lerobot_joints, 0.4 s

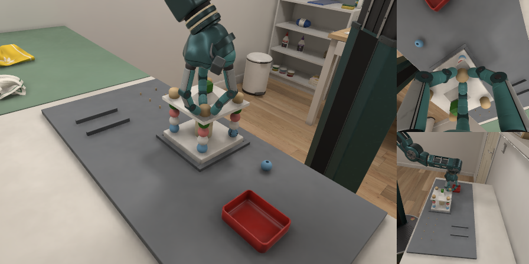R joints -38 37 54 36 -109 66, 407 330 157, 0 0 -100, 93 -38 0, 24, tips 0 -21 152, 17 10 152, -17 10 152. Torso joints 836. Base. Camera 425 835 429, -1 -83 -56, -100 -2 5
{"j1.pos": -37.7, "j2.pos": 36.8, "j3.pos": 54.2, "j4.pos": 36.0, "j5.pos": -109.5, "j6.pos": 66.4, "grip.pos": 16, "thumb_x.pos": 0.0, "thumb_y.pos": -21.4, "thumb_z.pos": 151.9, "index_x.pos": 16.9, "index_y.pos": 9.8, "index_z.pos": 151.7, "middle_x.pos": -17.5, "middle_y.pos": 10.1, "middle_z.pos": 152.1, "t1.pos": 836.4, "forward.pos": 0.0, "left.pos": 0.0, "turn_left.pos": 0.0}

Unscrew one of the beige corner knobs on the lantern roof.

{"j1.pos": -37.2, "j2.pos": 24.4, "j3.pos": 76.2, "j4.pos": 37.2, "j5.pos": -86.7, "j6.pos": 110.9, "grip.pos": 24, "thumb_x.pos": 0.0, "thumb_y.pos": -26.1, "thumb_z.pos": 151.9, "index_x.pos": 21.9, "index_y.pos": 12.8, "index_z.pos": 151.7, "middle_x.pos": -22.5, "middle_y.pos": 13.1, "middle_z.pos": 152.1, "t1.pos": 836.4, "forward.pos": 0.1, "left.pos": 0.0, "turn_left.pos": 0.0}
